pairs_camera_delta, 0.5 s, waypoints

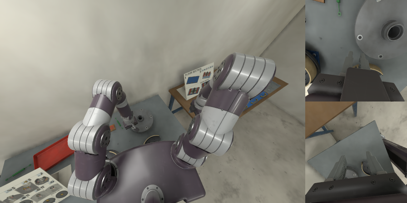R 270 94 680, 0 59 81, 17 80 -58, 54. L -162 212 817, -1 59 81, 86 -40 30, 20. Base. Camera 916, 0 -59 -81

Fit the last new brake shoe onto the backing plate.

R: position x=+0 y=-1 z=+1 | L: position x=+60 y=+46 z=+6 rotation rx=-0.1 ry=+22.2 rz=+30.3 grip=+3 | base forward=+0 left=+0 turn_left=+0.0
